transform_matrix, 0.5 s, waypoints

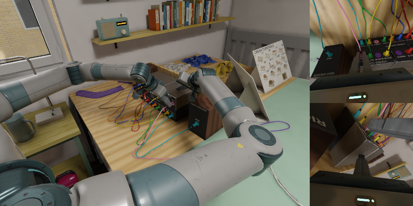R 832 -52 178, 48 68 -55, -41 73 55, 0. L 730 -44 129, 54 -18 -82, 32 95 0, 10. Base. Camera 98 -420 595, 69 50 -53, 56 -83 -7
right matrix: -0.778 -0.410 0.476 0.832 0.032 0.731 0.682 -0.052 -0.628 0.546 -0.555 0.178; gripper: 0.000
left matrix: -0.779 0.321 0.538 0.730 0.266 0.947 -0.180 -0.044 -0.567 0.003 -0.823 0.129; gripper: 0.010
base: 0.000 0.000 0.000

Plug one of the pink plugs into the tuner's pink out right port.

right matrix: -0.797 -0.395 0.456 0.832 0.015 0.743 0.669 -0.050 -0.603 0.541 -0.586 0.158; gripper: 0.006
left matrix: -0.780 0.321 0.538 0.739 0.265 0.947 -0.181 -0.046 -0.567 0.001 -0.824 0.128; gripper: 0.000
